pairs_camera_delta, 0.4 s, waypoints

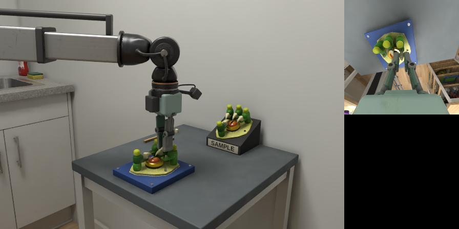R -18 74 783, -1 96 27, 59 22 -78, 12. Base. Camera 366, 1 -96 -27

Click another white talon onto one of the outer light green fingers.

position x=+0 y=+8 z=+3 rotation rx=+0.2 ry=+0.1 rz=-0.4 grip=-12 | base forward=+0 left=+0 turn_left=+0.0
